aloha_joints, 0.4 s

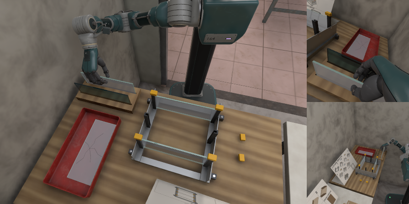R joints 137 128 -102 115 -89 86 -171, 303 -479 101, 9 33 -94, 98 -22 1, 15, tips 16 33 123, 21 63 125, 4 63 125, -13 63 122, -27 65 109. Torso joints 591. Camera 766 -203 731, -48 -8 -87, -6 100 -6
[2.386, 2.233, -1.772, 2.010, -1.552, 1.506, -2.978, 0.16, 0.016, 0.033, 0.123, 0.021, 0.063, 0.125, 0.004, 0.063, 0.125, -0.013, 0.063, 0.122, -0.027, 0.065, 0.109, 0.591]

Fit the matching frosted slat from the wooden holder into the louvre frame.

[2.379, 2.248, -1.790, 2.013, -1.561, 1.483, -2.993, 0.10, 0.015, 0.034, 0.125, 0.021, 0.058, 0.126, 0.004, 0.059, 0.125, -0.013, 0.058, 0.122, -0.027, 0.058, 0.110, 0.591]
